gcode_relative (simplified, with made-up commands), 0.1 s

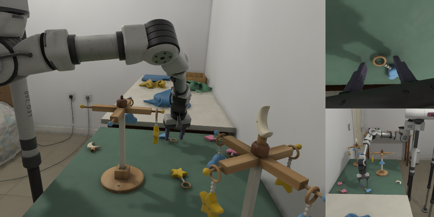R 564 506 28, -13 28 -95, -89 -45 -1, 58. Base. Camera 709 -412 456, -21 93 -30, 97 23 5

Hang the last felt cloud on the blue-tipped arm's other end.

G91 G1 X-0.5 Y0.1 Z-1.2
